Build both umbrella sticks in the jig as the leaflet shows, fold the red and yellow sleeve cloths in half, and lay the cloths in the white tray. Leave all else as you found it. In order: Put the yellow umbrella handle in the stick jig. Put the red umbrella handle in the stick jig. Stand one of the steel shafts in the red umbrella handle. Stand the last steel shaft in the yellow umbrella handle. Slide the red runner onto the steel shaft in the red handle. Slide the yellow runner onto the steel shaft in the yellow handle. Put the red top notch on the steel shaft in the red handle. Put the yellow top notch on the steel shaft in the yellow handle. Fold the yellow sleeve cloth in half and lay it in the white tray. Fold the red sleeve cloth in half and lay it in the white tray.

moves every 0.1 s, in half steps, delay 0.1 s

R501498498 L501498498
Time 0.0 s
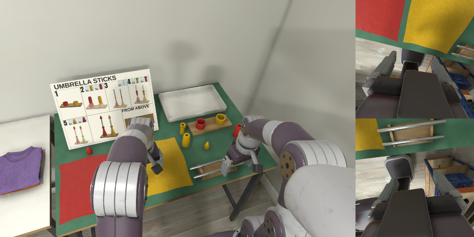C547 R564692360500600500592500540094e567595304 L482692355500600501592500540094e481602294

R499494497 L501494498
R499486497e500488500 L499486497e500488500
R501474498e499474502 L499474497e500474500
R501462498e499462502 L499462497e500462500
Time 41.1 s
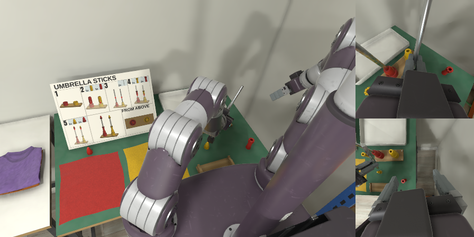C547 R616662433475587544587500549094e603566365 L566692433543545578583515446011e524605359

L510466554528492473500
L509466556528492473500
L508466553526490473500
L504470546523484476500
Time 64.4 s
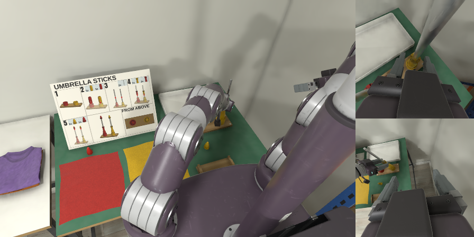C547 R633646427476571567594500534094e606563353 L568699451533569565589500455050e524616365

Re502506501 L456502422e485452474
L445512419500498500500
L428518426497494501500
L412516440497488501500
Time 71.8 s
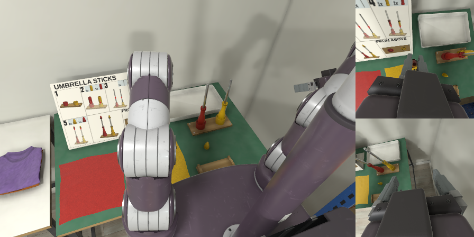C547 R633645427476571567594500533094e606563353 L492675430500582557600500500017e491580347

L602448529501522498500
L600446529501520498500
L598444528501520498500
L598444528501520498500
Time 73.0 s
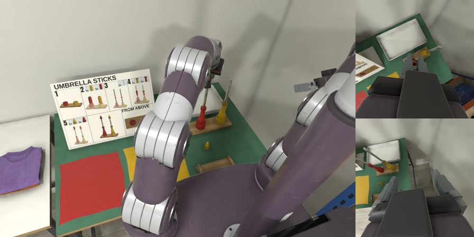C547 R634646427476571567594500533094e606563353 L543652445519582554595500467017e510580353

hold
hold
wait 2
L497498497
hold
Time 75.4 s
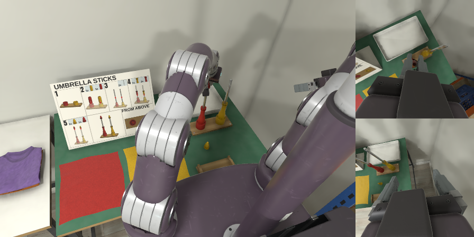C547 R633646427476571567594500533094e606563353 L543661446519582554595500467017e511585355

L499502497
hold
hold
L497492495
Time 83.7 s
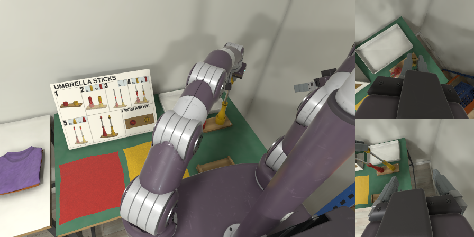C547 R633646427476571567594500533094e606563353 L570660454526582552589500455017e523598364

hold
R499498497500500500460 L497506497498500499529
R499498497500500500460
R499498497500500500460
R499498497500500500485
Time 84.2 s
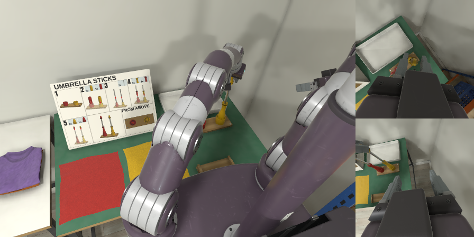C547 R633646427476571567594500533061e606563353 L569662454526582551589499455047e523598364

L499496496
hold
R486500491497498495500 L497482491502500501500
R466504481493496489500 L491456482
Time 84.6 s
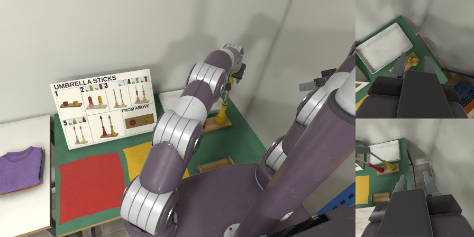C547 R634646427476571567594500533046e606563353 L570661454526582551589499455046e523598364

R442508464487492483500 L480456466497500501500
R425512452482488479500 L469482448493498502500
R418516450478486476500 L461518434490498505500
R415518451476482477500 L454548428487500508500
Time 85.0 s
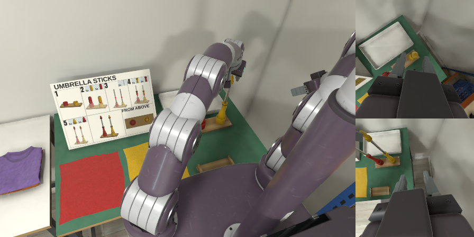C547 R623648421481579559592493539046e597559348 L566655447525583550590500455046e521589359

R415518451475480479500 L447562426486506512500
R417520452477478482500 L438562427488514517500
R416524454478474482500 L429558428489520520500
R416528455480472485500 L424554429491524520500
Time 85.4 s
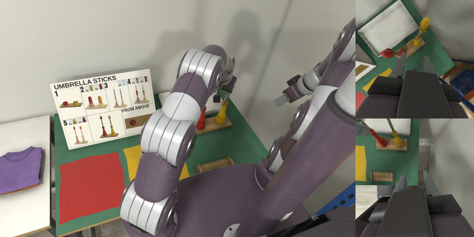C547 R605653410488590542584486553046e587555341 L555667433520588542587504451046e517582353

R417534458481470487500 L424552431493526521500
R418540460484468491500 L423550433494526519500
R420546463486466491500 L421548432492526518500
R421550466488466492500 L419548431490526518500
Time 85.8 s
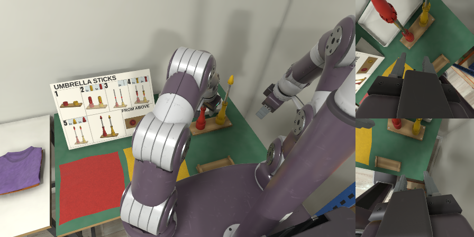C547 R588661402491596528569486571046e583555341 L539678418514593535576513436046e511579350

R420556469492466493500 L419548431490526518500
R420560469493466496500 L421548432490524518500
R420564469493466496500 L421548432489524515500
R419566471493468496500e478518535 L421548432489524513500e473504510
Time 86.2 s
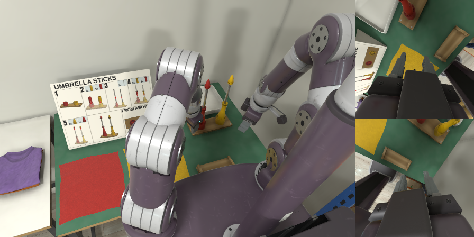C547 R571673395492598518548488587046e579557350 L522689404508596527560517422046e505578348

R417566471493470496500 L419548431489522513500
R416566473494470494500e426542566 L420548429488520511500e484506505
R416566473494472494500e414546562 L421546432487518508500
R416566473493472496500e415554540 L421550434487516508500
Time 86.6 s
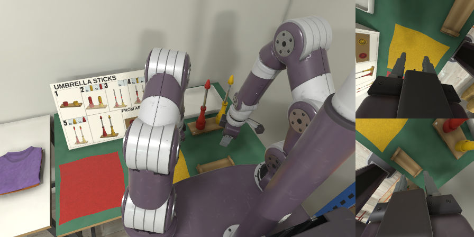C547 R554688390494599512526490596046e566566364 L505699390503598518545515412046e499580350

R421562472495472496500 L421550432487514506500
R425554473495468496500 L422546430486512504500
R430550477495466496500 L423544433486510504500e443534507
R432550478496464494500 L426544436487508502500e442536498
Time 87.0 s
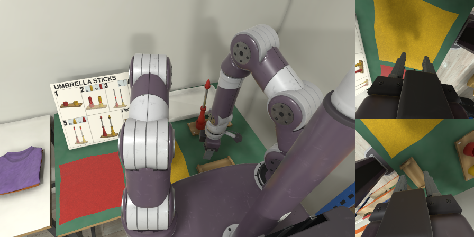C547 R539703384496600506505495600046e548578372 L489710376500600509535508407046e489585352

R435548479497464495500 L438538444489506501500e449536489
R440546483497466495500e457526503 L454528460494502500500e461526491
R448542485497472497500 L473516474496500501500e474518496
R458534488499480497500 L489506488e489508496
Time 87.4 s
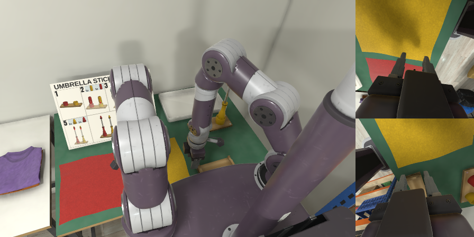C547 R525714380499600501479499598046e533588373 L475718365500600501531501405046e479592351

R473520493501488498500 L499498497
R489508496 L503498499500500500500
Re482500511
Re484498511
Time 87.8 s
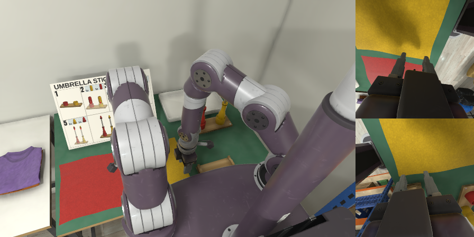C547 R519719378500600500469500595046e528594371 L474719363500600500531500405046e477593351

R503500499
Re479498514
Re479498514
Re479498514
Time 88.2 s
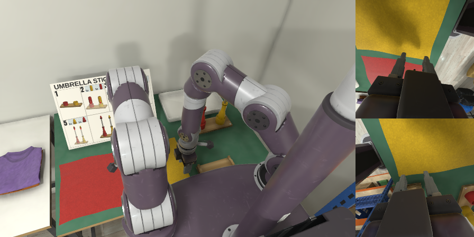C547 R519719378500600500469500595046e528594371 L474719363500600500531500405046e477593351

Re479498514
Re479498514
Re483498513 L502500501
R503500497 L504500501
Re479498512
Re479498514
Re479496514
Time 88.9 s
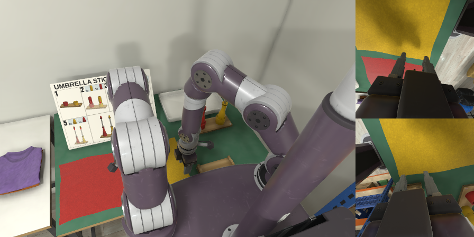C547 R519719378500600500469500595046e528594371 L474719364500600500531500405046e477593351

R501498498500500500500
hold
B501500500
B509499500
R502500501 B523498500
B535498499
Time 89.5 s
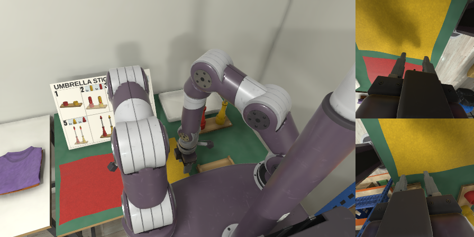C547 R519719379500600501469499595046e527594372 L474719365500600501531501405046e477593352

B538498499
L498502506 B531498500
B517499500
hold
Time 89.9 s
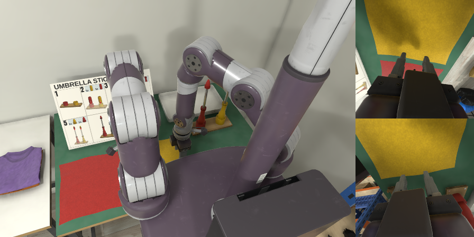C547 R514720396500600499469501595046e524594386 L469720381500600499531499405046e473593366

hold
hold
hold
hold
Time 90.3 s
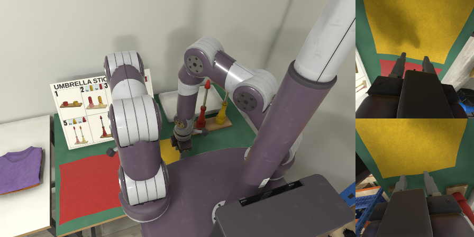C547 R515719394500600500469500595046e523594387 L470719379500600501531501405046e473593367

hold
hold
hold
hold
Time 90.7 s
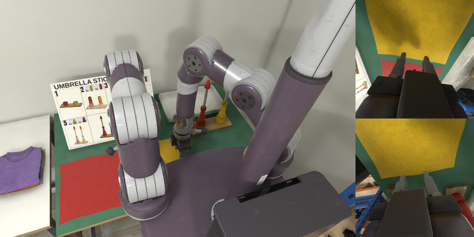C547 R515719394500600500469500595046e523594387 L470719380500600500531500405046e473593367

R500510500 L500510500
R500522500 L501524498
R499530497 L501532498
R501532496 L503532499
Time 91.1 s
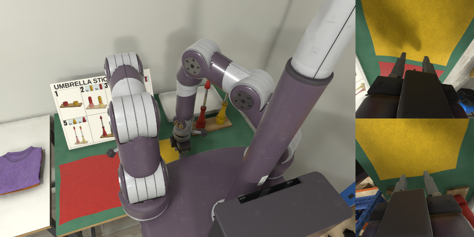C547 R515722395500600500469500595046e522596388 L470723380500600500531500405046e472596369

R501522498 L503520497
Re499508502 L503506499e506512483
hold
R503498497
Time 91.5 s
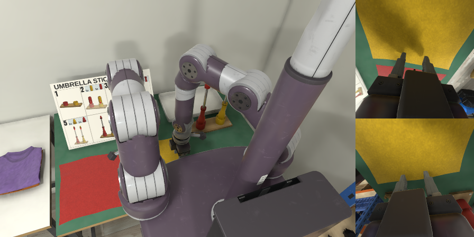C547 R514727394500600500469500595046e521601389 L470727380500600500531500405046e472600369

hold
hold
hold
L501498498
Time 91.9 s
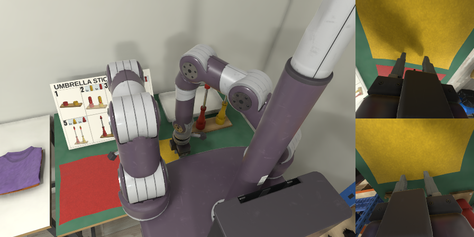C547 R514727394500600500469500595046e521601389 L470726380500600500531500405046e473600368

R503498499
R502498501
hold
hold
R503498499
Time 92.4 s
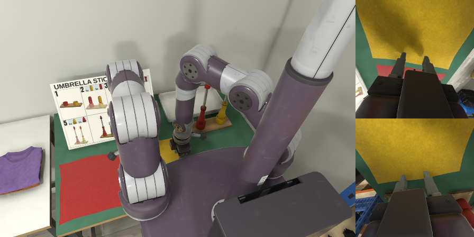C547 R515726395500600500469500595046e521601389 L470726380500600500531500405046e473600368

hold
R498506499 L498508499
R490522499 L491522501
R490528499 L487528502
R494522500 L492522499
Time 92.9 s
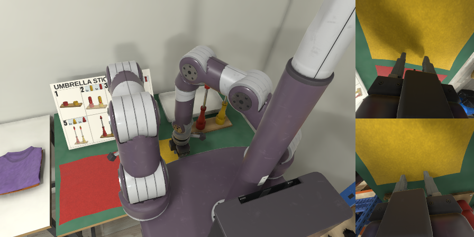C547 R514729394500600500469500595046e520603389 L469729380500600500531500405046e472603369

R498516499 L499516497
R501512498 L503514499
R503510499 L503510499
Re497512503 Le508512475
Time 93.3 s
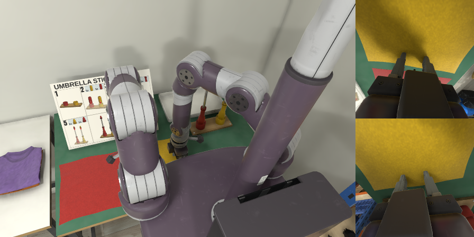C547 R512732395500600500469500595046e519606389 L468733380500600500531500405046e470607370

hold
hold
hold
R501508498500500500492 L501506498498500499492
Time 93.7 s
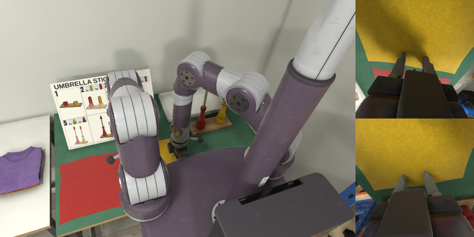C547 R512732395500600500469500595046e519607389 L468733380500600501531501405046e471607367

R501506498 L501508498
L503508497498500499492
R503506499500500500492
L502506494498502499492
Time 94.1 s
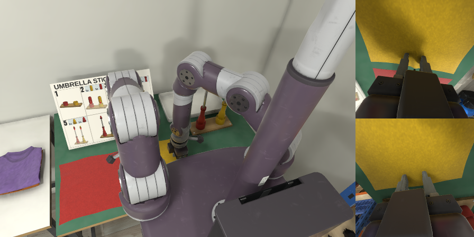C547 R512732395500600500469500595039e519607389 L467733381500600501531501405032e471607367

R503504499500500500492
R503502499 L504504495498500499492
R501500498500500500492
L502502494500500500493
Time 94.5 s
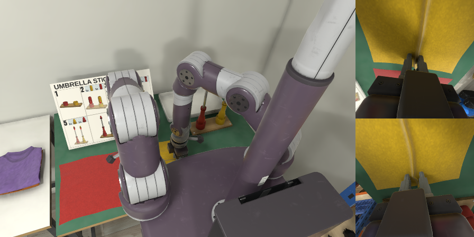C547 R512732395500600500469500595025e519607389 L467733381500600500530500405018e471607367

R503500499500500500493
L502502494498500499496
R503500499500500500496
L503502499500500500497
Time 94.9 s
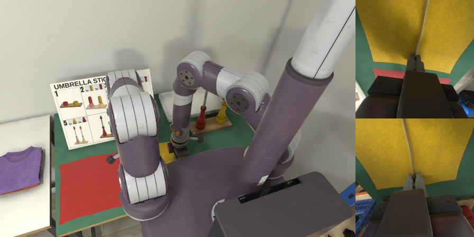C547 R512732395500600500469500595010e519606389 L468733380500600500530500405004e471607367

R503500499500500500497
hold
hold
R500476506 L499478504
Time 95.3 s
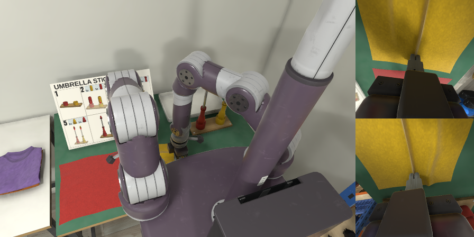C547 R512732395500600500469500595002e519606389 L468733380500600500530500405002e471607367

R498450512 L497450509
R494428517 L496428518
R493420523 L495420522
R490416530 L493416529
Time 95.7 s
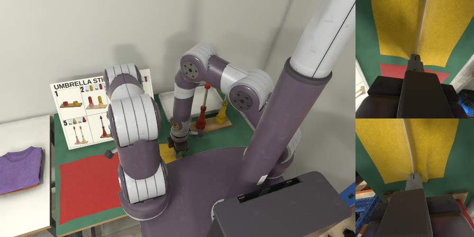C547 R512723397500600500469500595002e522598388 L467724383500600501530501405002e472599364

R488416538 L488416538
R485416546 L486416544
R488426542 L489426541
R494472523 L495470522
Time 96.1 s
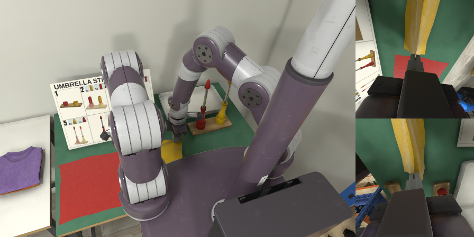C547 R509705405500600500469500595002e530585387 L464706391500600501530501405002e474587359

R501522498 L503520499
R509548473 L509548473
R514552456 L514552456
R518550445 L519548443
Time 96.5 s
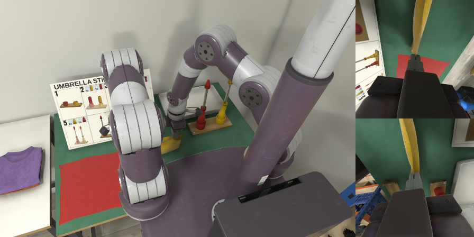C547 R509706405500600500469501595002e530586387 L464708391500600500530500405002e473588360

R522548440 L521546437
R523546438 L520546439
R522544440 L521546442
R520542446 L520542446
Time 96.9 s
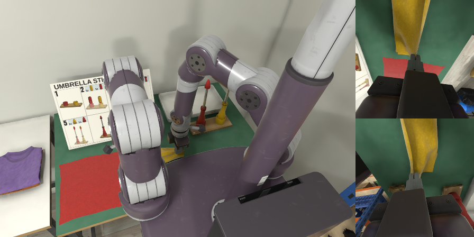C547 R513717393500600500469500595002e524592385 L468718379500600500530500405002e473594361

R518538451e469534486 L516536451e504530489
R516532459 L514530458e504528489
R514526465 L512526464
R512522470 L510524470e495522515
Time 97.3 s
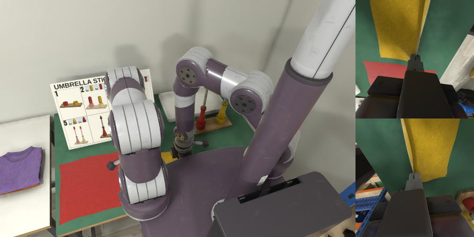C547 R516726383500600500469500595002e518600381 L471727369500600500530500405002e474600360

R510520476 L510520476e494520517
R507514485e492514498 L507512485e500512506
hold
hold
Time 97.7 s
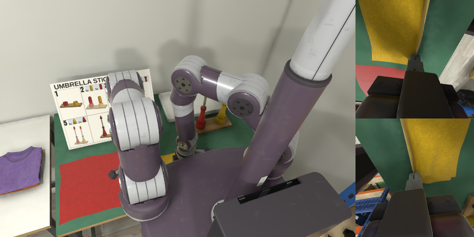C547 R518730378500600500469500595002e515604379 L473732363500600500530500405002e473604362

hold
R500474506 L498470506
R498444514 L496442511
R496424518 L499422516
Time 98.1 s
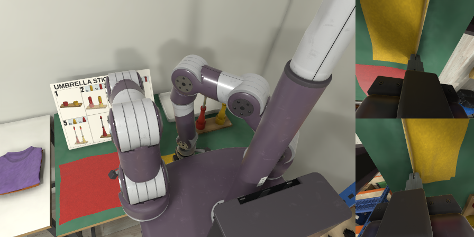C547 R518728378500600500469500595002e516602379 L473729364500600501530501405002e473602361

R498414520 L499412523
R501406530 L501404530
R501402540 L503404537
R501406549 L501406547
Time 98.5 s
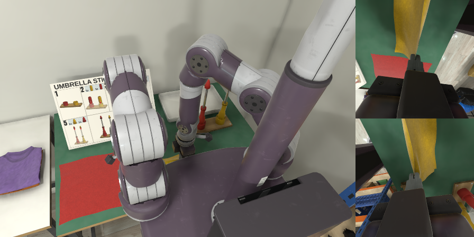C547 R517710383500600500469500595002e526585378 L472711369500600501530501405002e476586353

R498410556 L500410557
R493424571 L494424570498500499500
R488438587 L488438582
R483456596e515494511 L482456593e485472571
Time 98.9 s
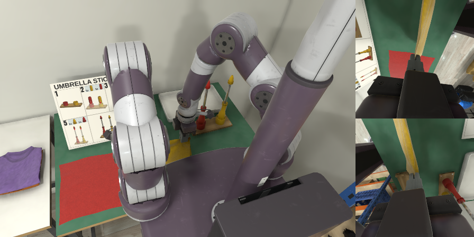C547 R516692395499600500469500595002e539572378 L472692381500600500530500405002e480575347

R480466601 L480466599
R483468604 L483470602
R490462600504500501500 L490462600504500501500
R504448592511500504500 L502450591511500504500
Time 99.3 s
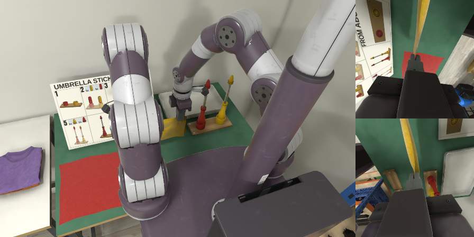C547 R512684416500600499469501595002e542573384 L468684402500600499530499405002e477572360

R514438587518500504500 L514440585517500506500
R524430580522500505500 L527432578521500507500
R535424573523500507500 L536426571523500507500
R543418567525500508500 L543422562523500507500
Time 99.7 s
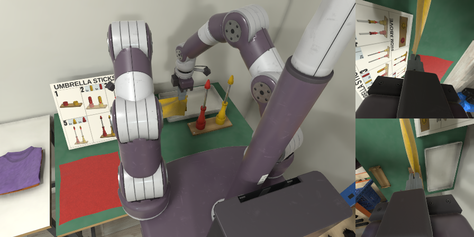C547 R515671435497600509469490595002e548570387 L470672421496599509530510405002e480571362

R548418558525500506500 L546418557525500508500
R549418556525500506500 L549420556525500506500
R550422559523500506500 L550424559527500507500
R552436566522500505500 L550438565530500510500
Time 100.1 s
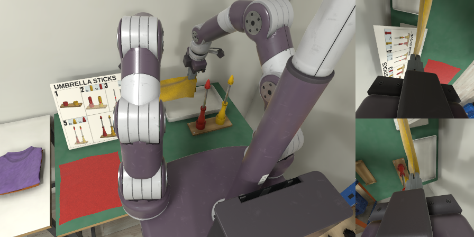C547 R525654449491596527470472591002e558563382 L480655434491596527529528409002e486567358

R551454576517500506500 L552456574532500511500
R549488581511502504500 L549488581527500509500
R543520586 L541520585519500506500
R536548583504500499500 L534548583512500502500
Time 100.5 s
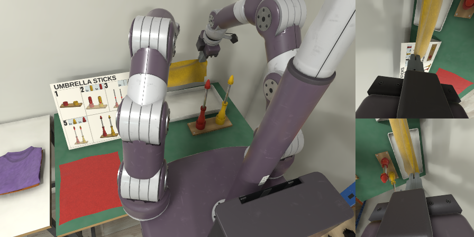C547 R535645464487592537471461587002e563563384 L491646450484588546527548417002e492569360

R529566577 L528566576
R525570571 L523572571
R524570569 L521572570504502501500
R523570571 L521572570506500502500
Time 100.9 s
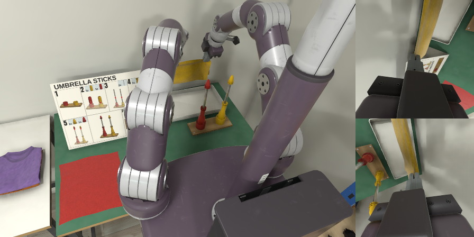C547 R542658482487592538471460587002e564574400 L498658467483585549527552419002e497582375

R522570573 L522570573509500503500
R524568573 L522568575519502506500
R525566571 L520566574529502507500
R523564571508500502500 L521564572533506502500
